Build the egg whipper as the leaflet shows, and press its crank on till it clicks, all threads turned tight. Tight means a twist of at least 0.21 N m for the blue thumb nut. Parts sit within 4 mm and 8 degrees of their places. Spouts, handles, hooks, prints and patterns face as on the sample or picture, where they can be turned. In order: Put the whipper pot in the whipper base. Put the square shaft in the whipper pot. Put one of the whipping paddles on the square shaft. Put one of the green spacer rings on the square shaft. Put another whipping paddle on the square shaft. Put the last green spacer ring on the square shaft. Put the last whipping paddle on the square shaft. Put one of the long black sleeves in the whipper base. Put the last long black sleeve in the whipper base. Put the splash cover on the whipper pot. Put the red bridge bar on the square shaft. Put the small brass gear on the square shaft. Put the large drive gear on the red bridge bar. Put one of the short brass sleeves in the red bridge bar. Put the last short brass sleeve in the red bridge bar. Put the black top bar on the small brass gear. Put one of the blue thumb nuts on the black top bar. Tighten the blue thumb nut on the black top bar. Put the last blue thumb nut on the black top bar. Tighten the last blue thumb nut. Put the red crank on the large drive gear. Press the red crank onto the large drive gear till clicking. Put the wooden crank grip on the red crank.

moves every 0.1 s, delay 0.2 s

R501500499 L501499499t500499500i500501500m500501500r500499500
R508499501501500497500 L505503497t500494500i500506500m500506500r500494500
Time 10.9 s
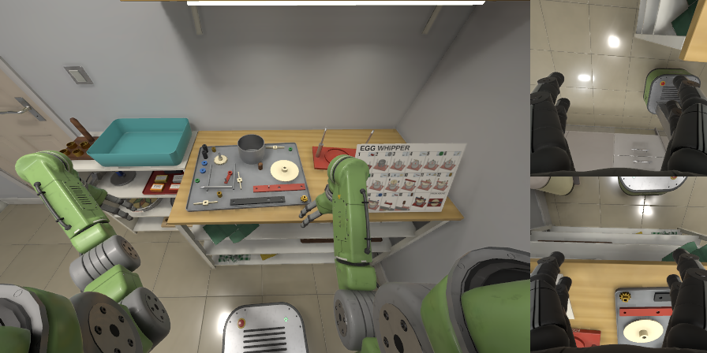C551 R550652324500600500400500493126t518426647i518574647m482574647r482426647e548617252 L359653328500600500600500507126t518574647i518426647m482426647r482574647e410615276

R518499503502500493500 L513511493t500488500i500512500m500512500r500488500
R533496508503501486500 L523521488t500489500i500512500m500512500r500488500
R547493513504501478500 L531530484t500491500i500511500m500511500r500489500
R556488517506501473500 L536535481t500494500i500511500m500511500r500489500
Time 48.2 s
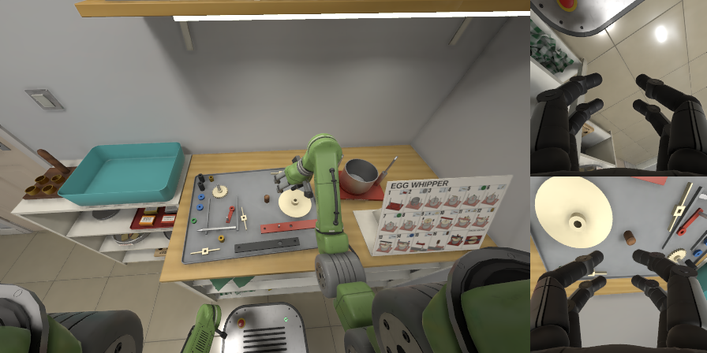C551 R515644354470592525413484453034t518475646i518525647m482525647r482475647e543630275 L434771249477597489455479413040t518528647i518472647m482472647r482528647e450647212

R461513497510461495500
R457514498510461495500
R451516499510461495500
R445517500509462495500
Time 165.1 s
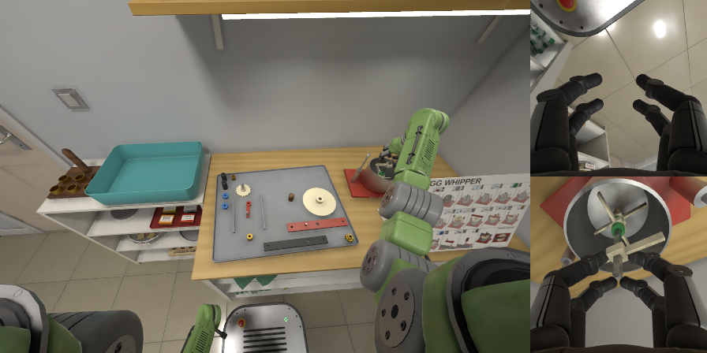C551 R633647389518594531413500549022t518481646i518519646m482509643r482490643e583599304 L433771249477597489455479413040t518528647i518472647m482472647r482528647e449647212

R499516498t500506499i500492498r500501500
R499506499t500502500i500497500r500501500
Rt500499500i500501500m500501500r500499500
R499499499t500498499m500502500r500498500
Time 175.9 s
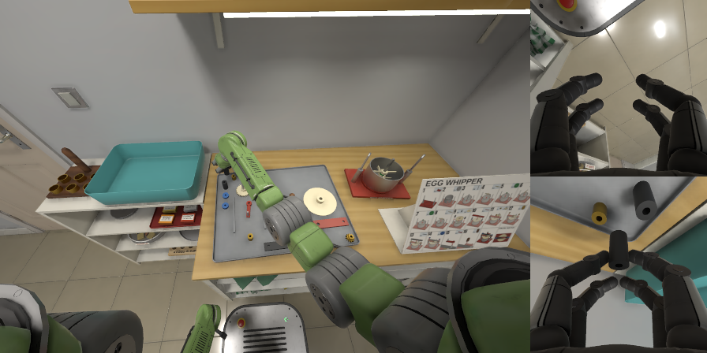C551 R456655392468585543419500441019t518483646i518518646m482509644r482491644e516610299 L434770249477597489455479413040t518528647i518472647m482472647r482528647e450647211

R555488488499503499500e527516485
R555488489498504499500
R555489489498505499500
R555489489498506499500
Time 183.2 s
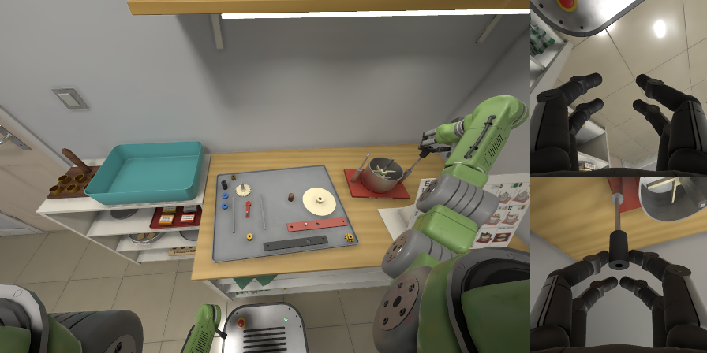C551 R659622388516585551405500530019t518483646i518518646m482509644r482491644e599587300 L433771249477597489455479413040t518528647i518472647m482472647r482528647e449647211

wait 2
R499507498
R499516498
R499525499
R499529499
R499532499
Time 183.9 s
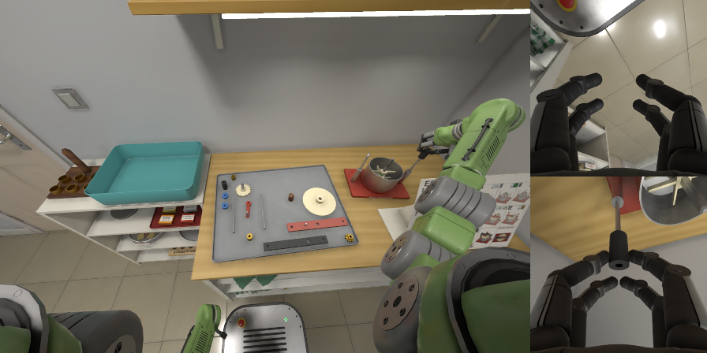C551 R659626387516585551405500530019t518483646i518518646m482509644r482491644e598590300 L433771249477597489455479413040t518528647i518472647m482472647r482528647e449647212

R499530498
R498524498
R499513498500500499500
R499493499
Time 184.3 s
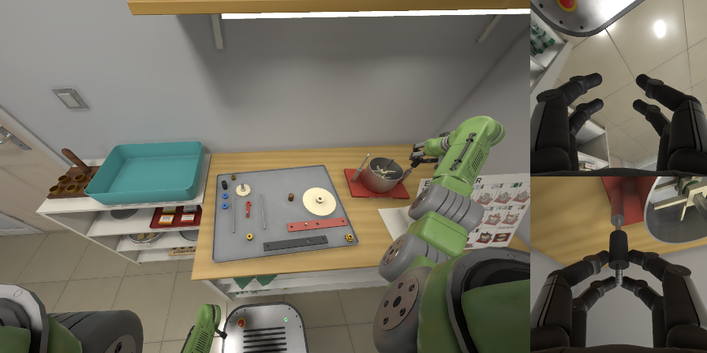C551 R659639387515585551405499530019t518483646i518518646m482509644r482491644e597596299 L433771249477597489455479413040t518528647i518472647m482472647r482528647e449647211

R499475499
R499465499
R498465498
R499465499
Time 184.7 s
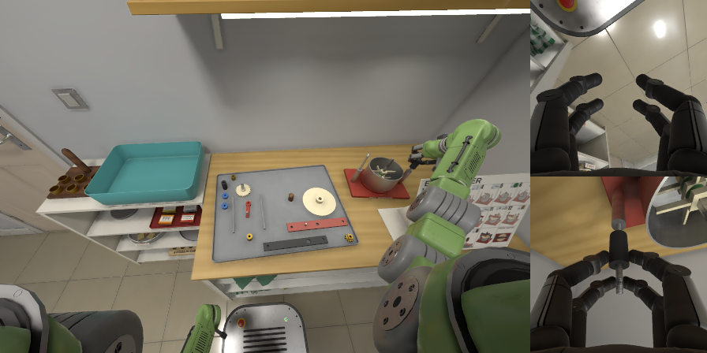C551 R659636387516585551404500530019t518483646i518518647m482509644r482491644e597594299 L433771249477597489455479413040t518528647i518472647m482472647r482528647e449647211

R499469499
R499492499
R499515499
R499530499
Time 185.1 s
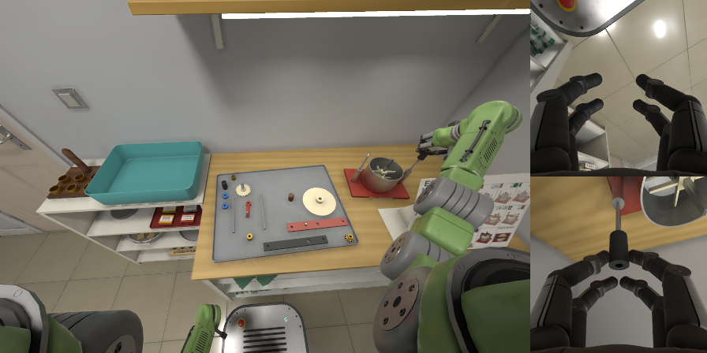C551 R659623387516585551405500530019t518483646i518518647m482509644r482491644e598588300 L433771249477597489455479413040t518528647i518472647m482472647r482528647e449647212

R499532499500500500500
R499531499
R498530498
R499522498
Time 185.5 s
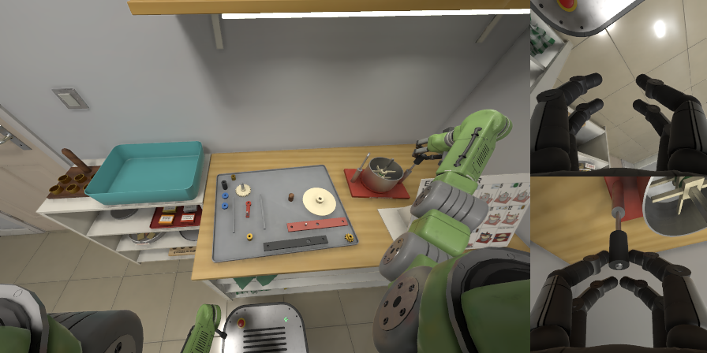C551 R659635387516585550404500530019t518483646i518518647m482509644r482491644e598594299 L433771249477597489455479413040t518528647i518472647m482472647r482528647e449647211

R499516498t500504499i500494498
R499507499t500502499i500498499
Rt500499500i500501500m500501500r500499500
Rt500499500i500501500m500502500r500498500
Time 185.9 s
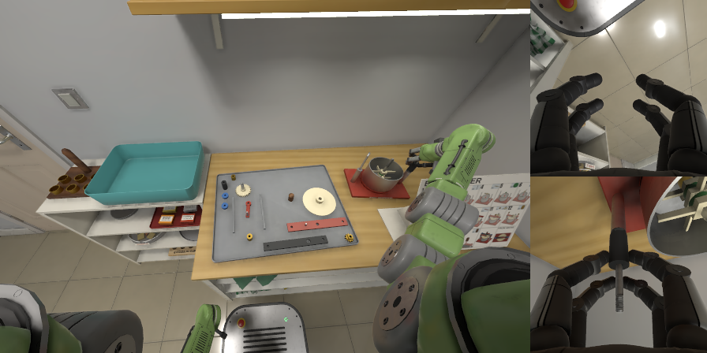C551 R659644387516585550404500530019t518483647i518518647m482509644r482491644e597598299 L433771249477597489455479413040t518528647i518472647m482472647r482528647e449647211

Rt500498500i500502500m500503500r500497500
Rt500497500i500502500m500503500r500497500
Rt500495500i500505500m500508501r500492501
Ri500503500m500510502r500490502
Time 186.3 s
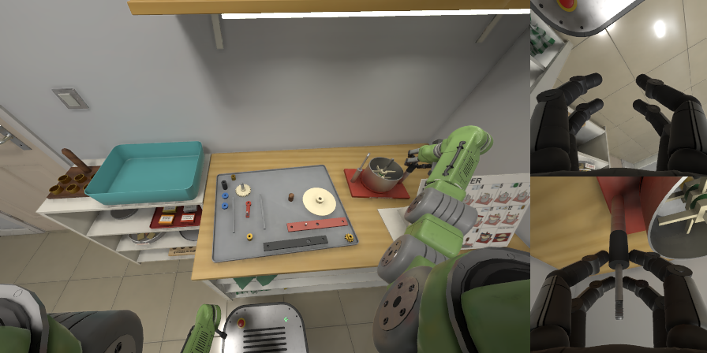C551 R659645387516585551404500530023t518481647i518520647m482511644r482489644e597598299 L433771249477597489455479413040t518528647i518472647m482472647r482528647e449647211

Rm500509502r500491502
Rm500507502r500494502
Rr500496501
hold
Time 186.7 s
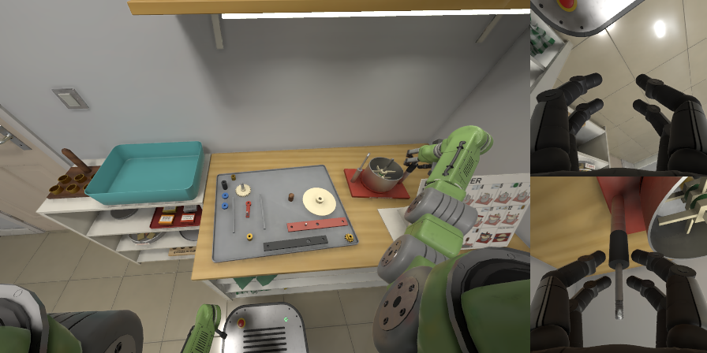C551 R659645387516585551404500530031t518477647i518523647m482520645r482480646e597598299 L433771249477597489455479413040t518528647i518472647m482472647r482528647e449647211

hold
hold
R499488498t500497500i500503500m500503500r500497500
R499475498500499500500
R499459499499498500500i500502500m500503500
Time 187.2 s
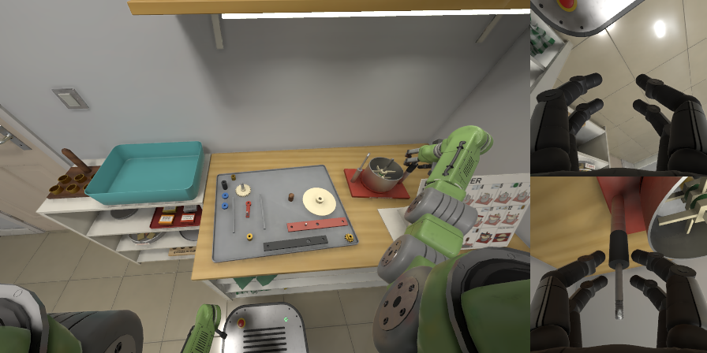C551 R659644387516585550404500530031t518477647i518524647m482523646r482477647e597597299 L433771249477597489455479413040t518528647i518472647m482472647r482528647e449647211

R497449499499497500500
R490445499499497499500
R479451498498496499500
R464464498498496500500
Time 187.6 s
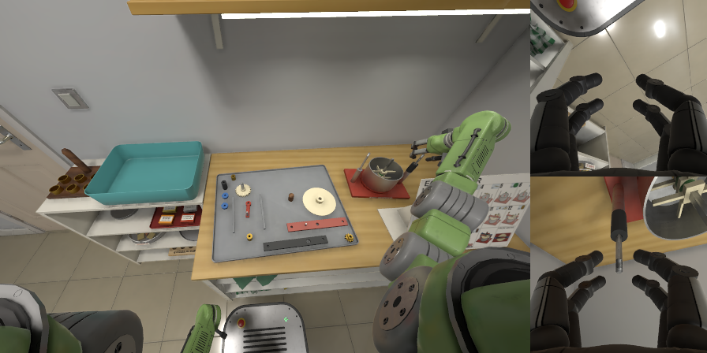C551 R659627387515585550404501527036t518474647i518526647m482526646r482474647e598589300 L433771249477597489455479413040t518528647i518472647m482472647r482528647e449647211

R452478498498495500500
R445493498498495500500e474517498
R443501498497494500500e473520497
R443507498497493500500e473520496
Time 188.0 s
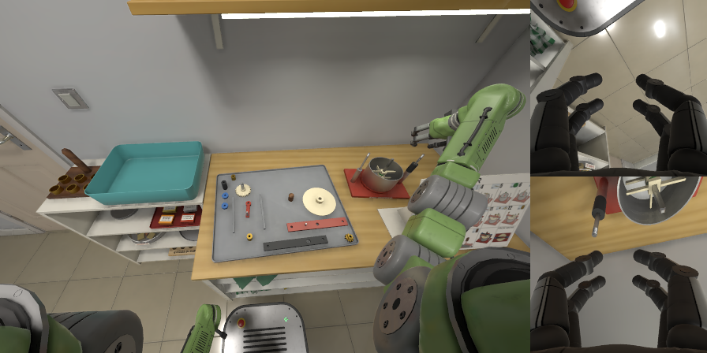C551 R643614387513586549402503521036t518474647i518526647m482526646r482474647e589590300 L433771249477597489455479413040t518528647i518472647m482472647r482528647e449647211

R444509498497492500500e473517495
R444512498497492500500e473516495
R444512498497491500500e474514495
R444512498496490500500e475512495
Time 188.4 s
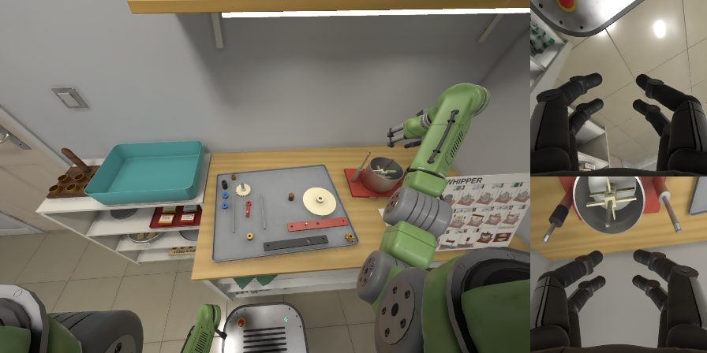C551 R621617386509588547401504511036t518474647i518526647m482526646r482474647e578598298 L433770249477597489455479413040t518528647i518472647m482472647r482528647e449647211

R444512498496489500500e476511496
R444512498496489500500e477510496
R444511498497489500500e477509496
R444511498497488500500e478507496
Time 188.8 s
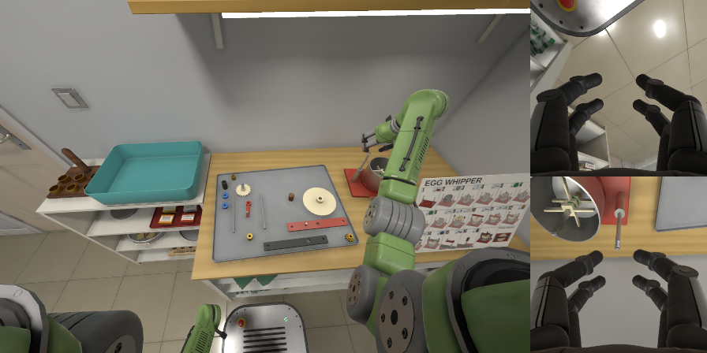C551 R598622386504590544400505497036t518474647i518526647m482526646r482474647e568603296 L433770249477597489455479413040t518528647i518472647m482472647r482528647e449647211

R445511498497487500500e479507497
R446511498497487500500e481506498
R445511498497487500500e481505498
R445511498497487501500e481504499
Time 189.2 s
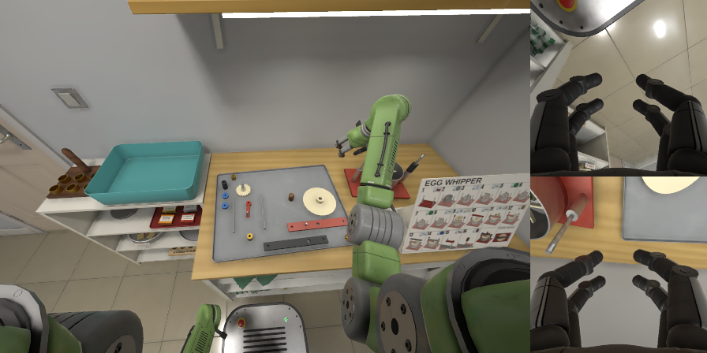C551 R575627385497592540402506480036t518474647i518526647m482526646r482474647e559606294 L433770249477597489455479413040t518528647i518472647m482472647r482528647e450647211

R446511498497486501500e482504499
R446511497498487501500e482505500
R446511497499487501500e482505500
R446511498499488501500e482505502 Le500501500
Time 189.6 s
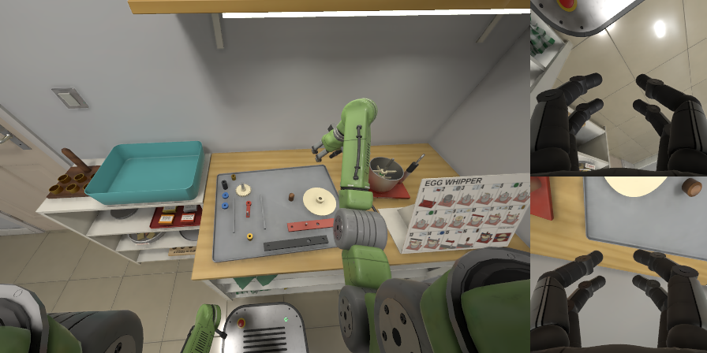C551 R552632384490593535408505461036t518474647i518526647m482526646r482474647e551608294 L433770249477597489455479413040t518528647i518472647m482472647r482528647e450647211

R446510498499488501500
R446510498499488501500
R446511498499489501500
R446511498500490502500
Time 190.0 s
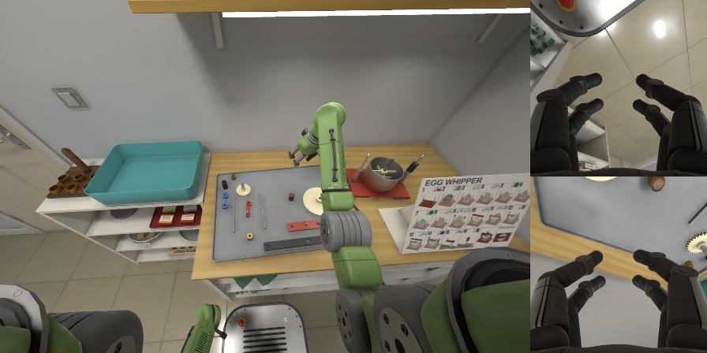C551 R529636384484594531416503446036t518474647i518526647m482526646r482474647e543610294 L434770249477597489455479413040t518528647i518472647m482472647r482528647e450647211

R446511498500491502500
R446511497500491501500
R446510498500492501500
R447510498500493501500
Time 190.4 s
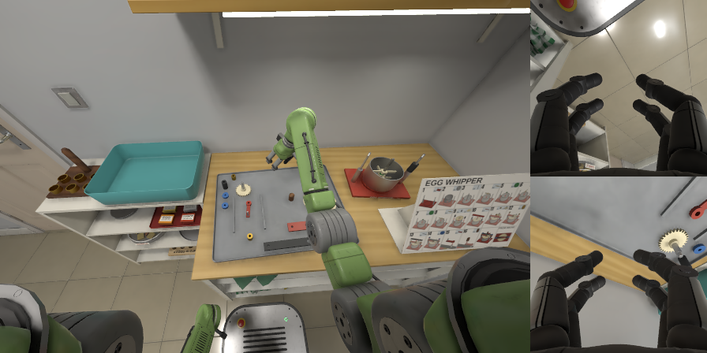C551 R506641383478594527424501435036t518474647i518526647m482526646r482474647e535610296 L434770249477597489455479413040t518528647i518472647m482472647r482528647e450647211

R447511498500494502500
R446511498501494502500
R446511497501495501500
R447510497501495501500
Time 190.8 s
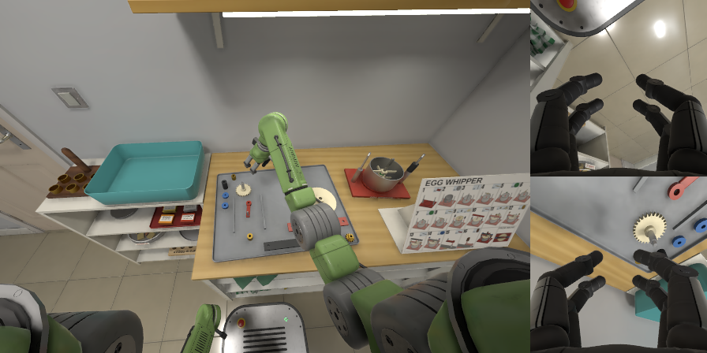C551 R484646382474593525431500427036t518474647i518526647m482526646r482474647e526609298 L434770249477597489455479413040t518528647i518472647m482472647r482528647e450647211

R447510498501496501500
R451510498501497501500
R456508498501497501500
R467506498
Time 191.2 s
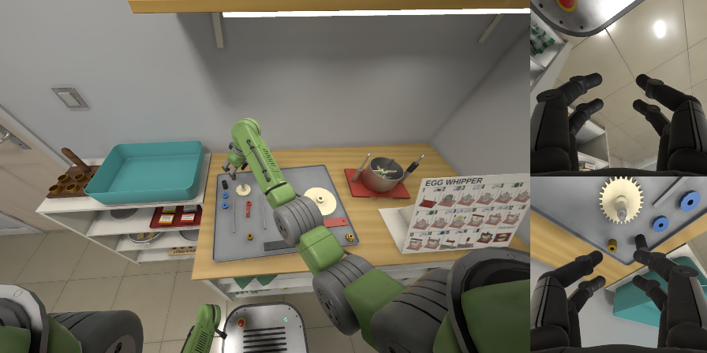C551 R461651382472593523436500423036t518474647i518526647m482526646r482474647e515605301 L434770249477597489455479413040t518528647i518472647m482472647r482528647e450647211

R478503499500499501500
R490501499
R498499499
R501499499501500501500
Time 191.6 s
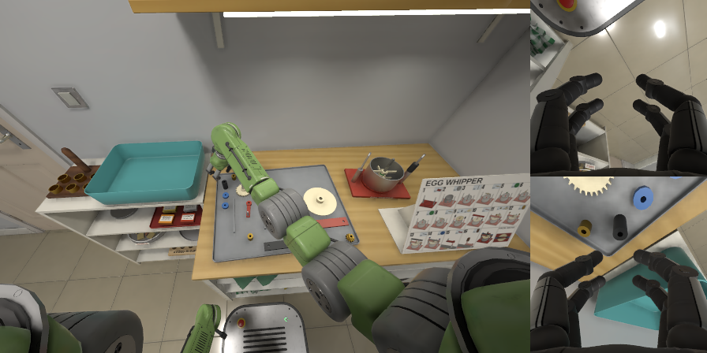C551 R448654381471593522438500421036t518474647i518526647m482526646r482474647e509601303 L434770249477597489455479413040t518528647i518472647m482472647r482528647e450647211

hold
hold
hold
hold
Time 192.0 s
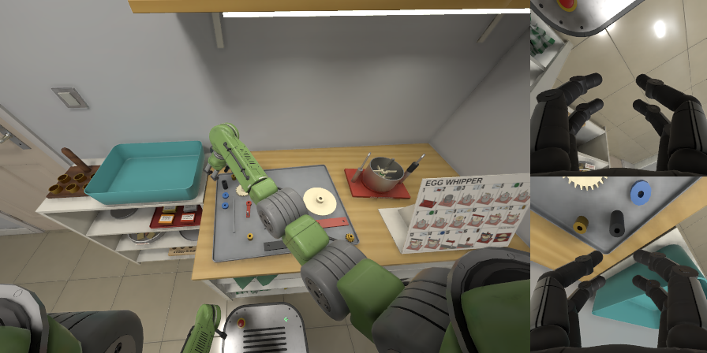C551 R448654381470593523438500421036t518474647i518526647m482526646r482474647e509602303 L434770249477597489455479413040t518528647i518472647m482472647r482528647e450647211

R503500499
R504501499
hold
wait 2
R501503499
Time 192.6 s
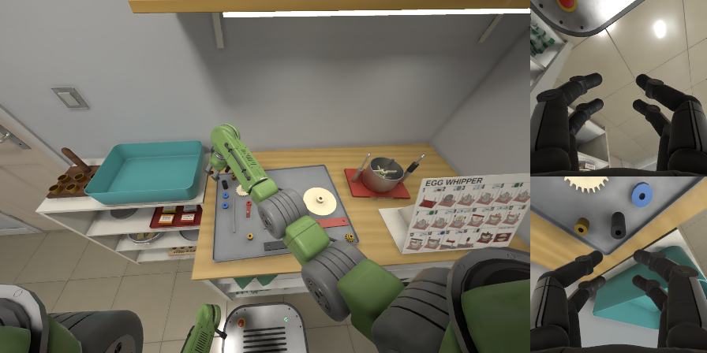C551 R449654381470593523438500421036t518474647i518526647m482526646r482474647e510603302 L434770249477597489455479413040t518528647i518472647m482472647r482528647e450647211

R501509499
R501516499
R500521500
R501526499
R501527499
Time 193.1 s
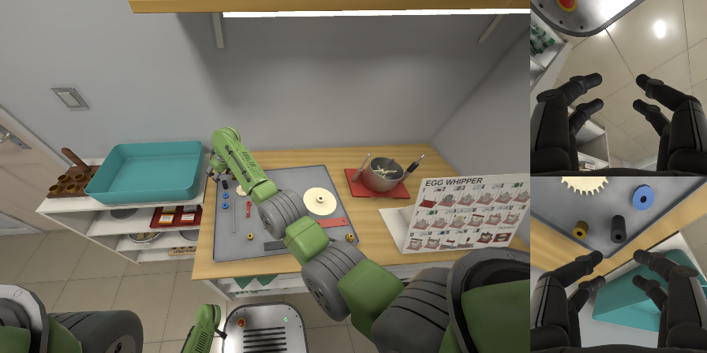C551 R448659381470593523438500421036t518474647i518526647m482526646r482474647e510604303 L434770249477597489455479413040t518528647i518472647m482472647r482528647e450647211

R501521499
R501513499
R501505499
hold
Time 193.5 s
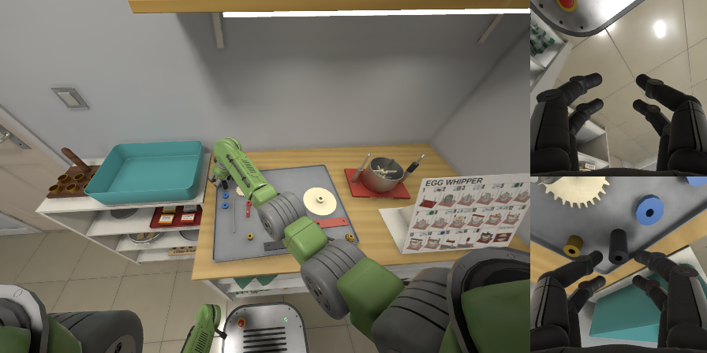C551 R448669381471593523438500421036t518474647i518526647m482526646r482474647e510607302 L434770249477597489455479413040t518528647i518472647m482472647r482528647e450647211

hold
Rt500503500i500497500m500498500r500503500
Rt500509500i500495500m500492500r500509500
Rt500508500i500495500m500490500r500505500
Ri500495500m500495500r500505500
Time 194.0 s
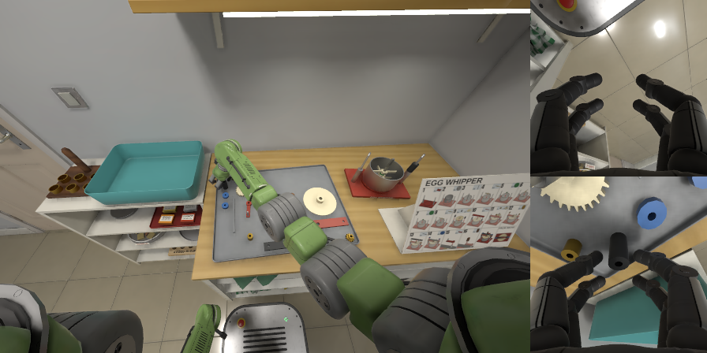C551 R448670381470593523438500421034t518475647i518525647m482525646r482475647e510607302 L434770249477597489455479413040t518528647i518472647m482472647r482528647e450647211

Rt500504500i500495500m500495500r500505500
Ri500495500
Rt500504498i500495498m500495498r500505498
Rt500506498i500492497m500492497r500507497
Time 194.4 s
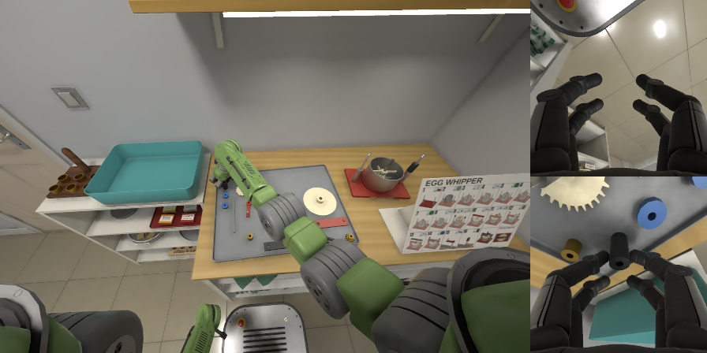C551 R448670381470593523438500421021t518483647i518520647m482517647r482482647e510607302 L434770249477597489455479413040t518528647i518472647m482472647r482528647e450647211

hold
Rt500507498i500491497m500494498r500505498
R501498499m500497500
R501493499
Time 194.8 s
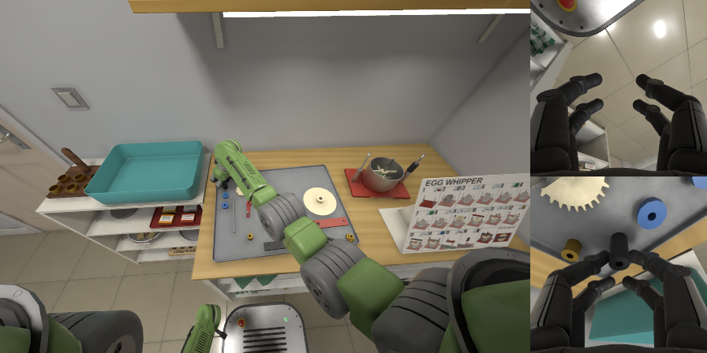C551 R448670381470593523438500421019t518484647i518518646m482510644r482489644e510607302 L434770249477597489455479413040t518528647i518472647m482472647r482528647e450647211

R501485499
R501473499
R501470499
R501497499
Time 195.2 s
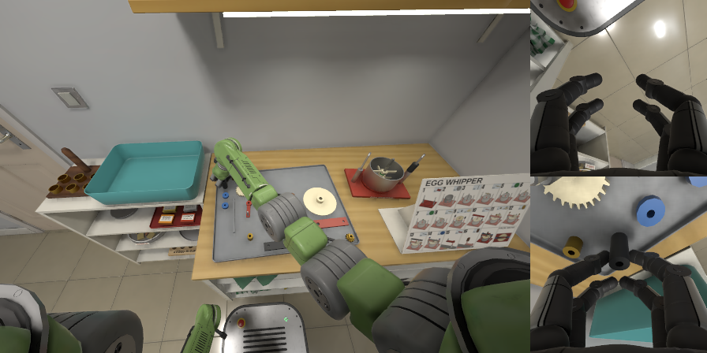C551 R448666381470593523438500421018t518484647i518518646m482508644r482491643e510606302 L434770249477597489455479413040t518528647i518472647m482472647r482528647e450647211

R501526499
R502514498
R501480500
R501469500
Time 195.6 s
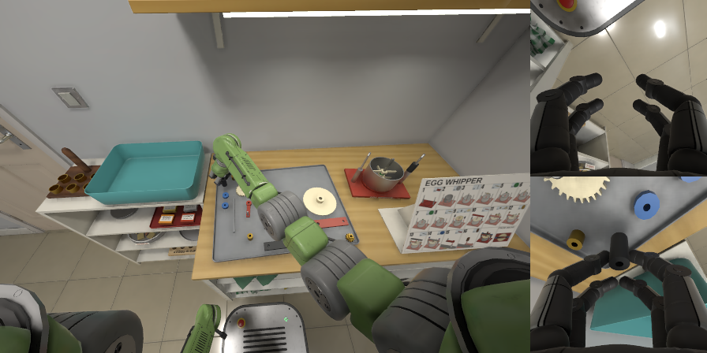C551 R449668381471593523438500421018t518484647i518518646m482508644r482491643e510606303 L434770249477597489455479413040t518528647i518472647m482472647r482528647e450647211

R501479498
R501489498
hold
hold
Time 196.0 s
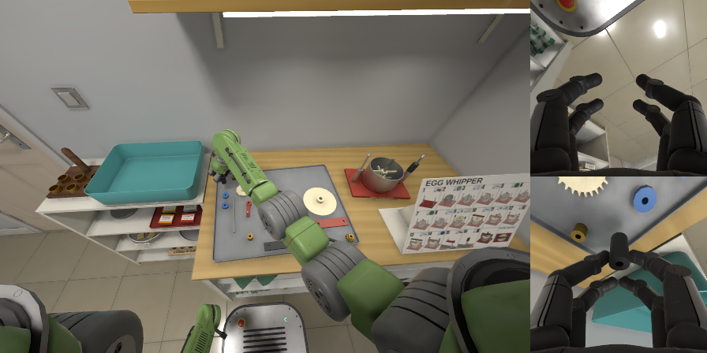C551 R448658381470593523438500421018t518484647i518518646m482508644r482491643e510604302 L434770249477597489455479413040t518528647i518472647m482472647r482528647e450647211

hold
R511497502
R522493505500501500500
R535489509500502500500
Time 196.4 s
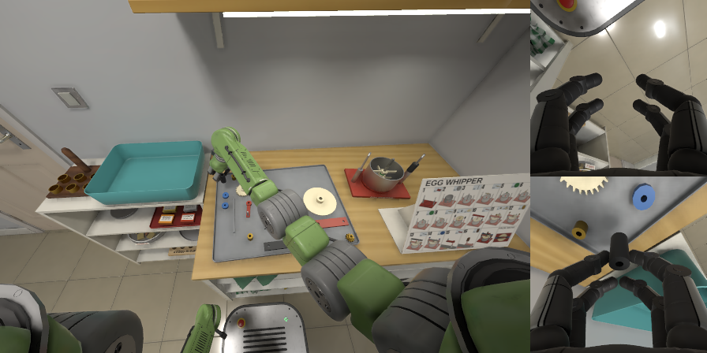C551 R449657381470593523438500421018t518484647i518518646m482508644r482491643e510604302 L434770249477597489455479413040t518528647i518472647m482472647r482528647e450647211

R544487512500502500500
R550486514499503500500
R551485514499504500500
R550484514500504499500
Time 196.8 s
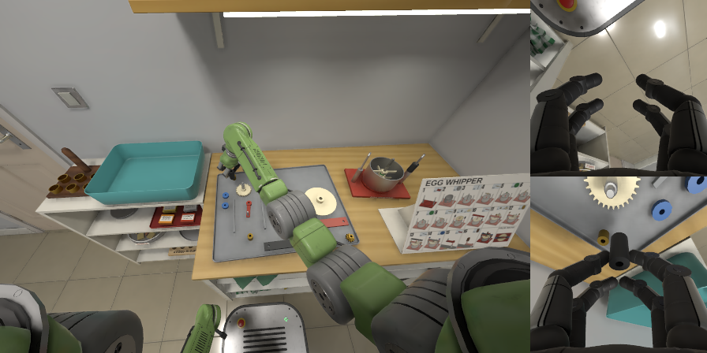C551 R464653386471593524436500423018t518484647i518518646m482508644r482491643e519605303 L434770249477597489455479413040t518528647i518472647m482472647r482528647e450647211

R551485513500505499500e521501506 Le500500501
R551485512499506499500
R551485510499507499500
R551484510500507499500
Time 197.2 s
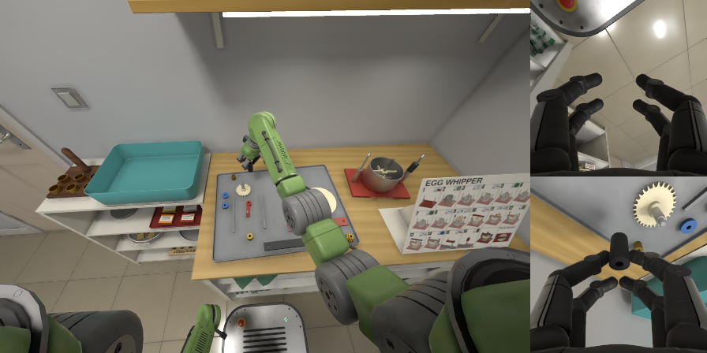C551 R485647392473593525431500428018t518484647i518518646m482508644r482491643e528605305 L434770249477597489455479413040t518528647i518472647m482472647r482528647e450647211

R552485509500508499500
R552485507499509500500
R552485506499510500500
R551485505500510499500
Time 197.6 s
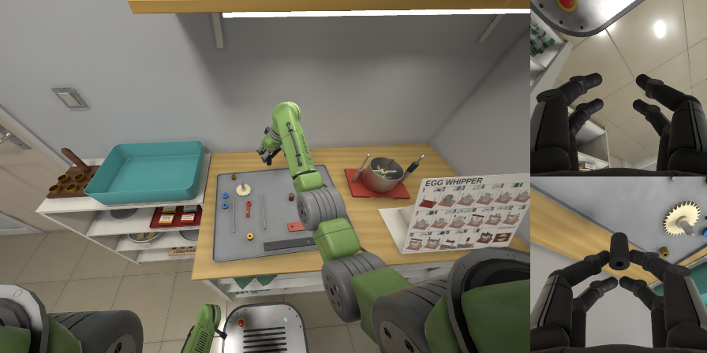C551 R506641397477593527424500435018t518484647i518518646m482508644r482491643e536603307 L434770249477597489455479413040t518528647i518472647m482472647r482528647e450647211

R552485503500511499500
R552484502500511499500
R552484501500510499500
R552484499501510500500
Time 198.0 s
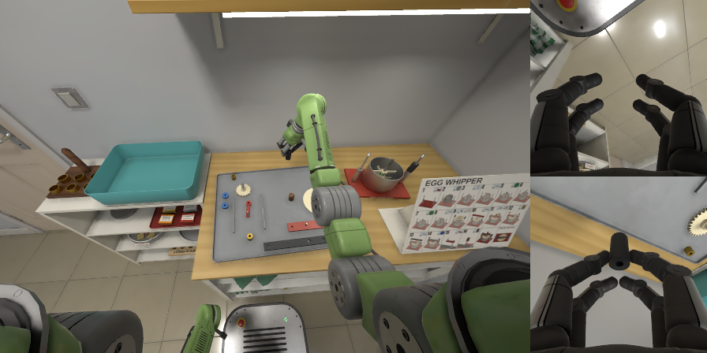C551 R528635399481594530415500448018t518484647i518518646m482508644r482491643e545601307 L434770249477597489455479413040t518528647i518472647m482472647r482528647e450647211

R552485498501510500500
R552485496500509500500
R551484495500508500500
R551485494501508499500
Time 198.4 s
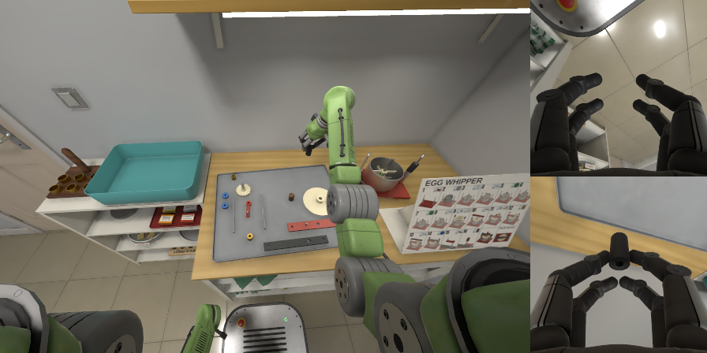C551 R549629399486593533408500460018t518484647i518518646m482508644r482491643e554598306 L433770249477597489455479413040t518528647i518472647m482472647r482528647e450647211

R551485493501507499500
R551485492501506500500
R551485491500505500500
R551485491500504500500
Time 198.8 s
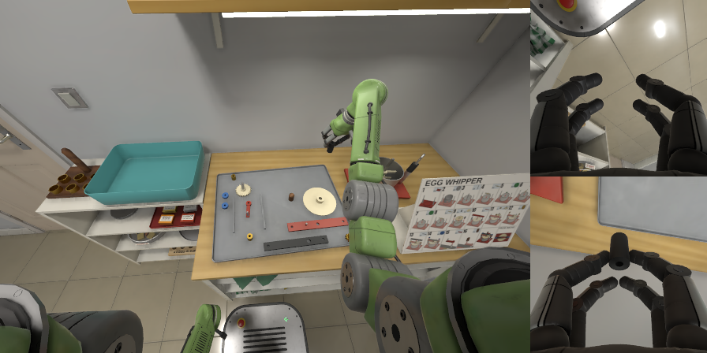C551 R571623397489593535405500470018t518484647i518518646m482508644r482491643e563594306 L433770249477597489455479413040t518528647i518472647m482472647r482528647e450647211

R550485491500504499500e525491501 Le500500501
R547486491501503499500
R541487491501503500500
R530490492
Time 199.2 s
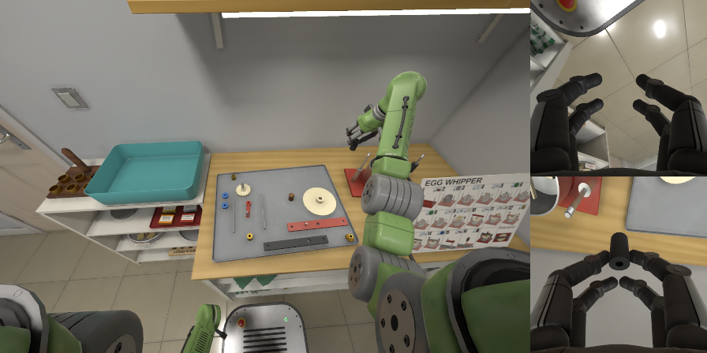C551 R592617394491593536403500476018t518484647i518518646m482508644r482491643e573590306 L433770249477597489455479413040t518528647i518472647m482472647r482528647e449647211

R519493495
R509496497
hold
hold
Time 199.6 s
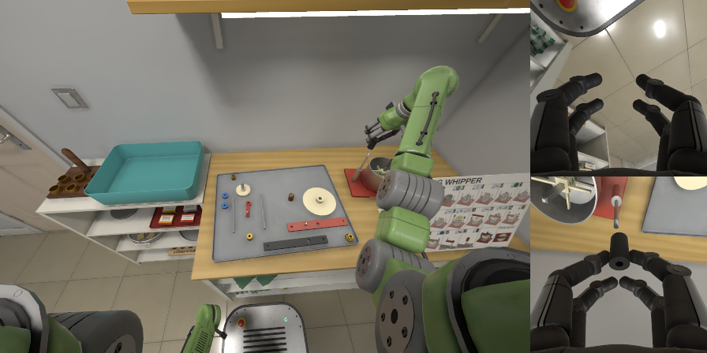C551 R604614392492593537403500478018t518484647i518518646m482508644r482491643e578587306 L433770249477597489455479413040t518528647i518472647m482472647r482528647e449647211

hold
hold
hold
R497498499
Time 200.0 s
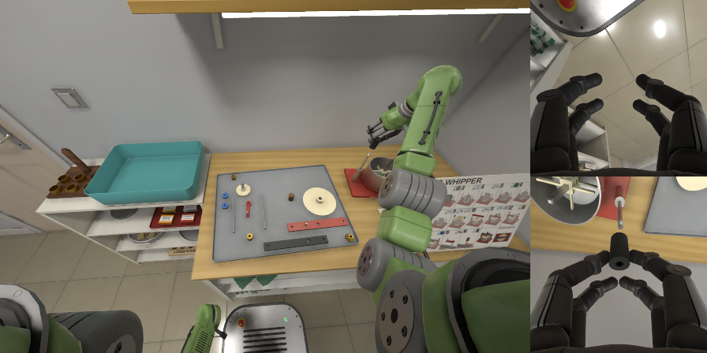C551 R604614392492593537403500478018t518484647i518518646m482508644r482491643e578587305 L433770249477597489455479413040t518528647i518472647m482472647r482528647e449647211

R496498499
hold
hold
hold
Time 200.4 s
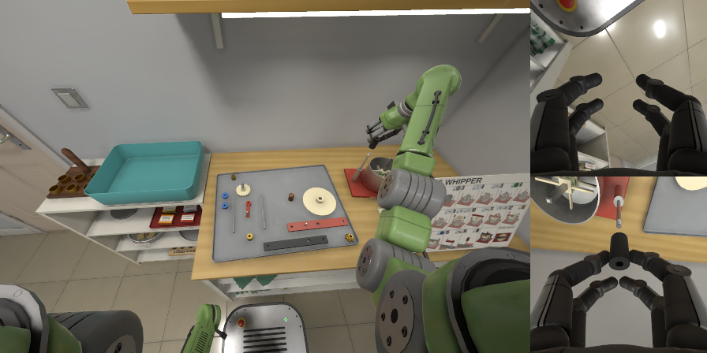C551 R604614392492593537403500478018t518484647i518518646m482508644r482491643e577587305 L433770249477597489455479413040t518528647i518472647m482472647r482528647e449647211

R500500497
R500502496
R500507496
R500511496
R500511497
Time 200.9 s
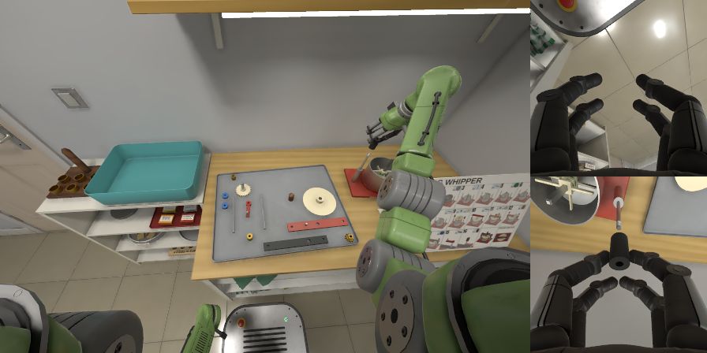C551 R604615391492593537403500478018t518484647i518518646m482508644r482491643e577588305 L433770249477597489455479413040t518528647i518472647m482472647r482528647e449647211

R499508498500501499500
hold
R498500499500500500500
hold
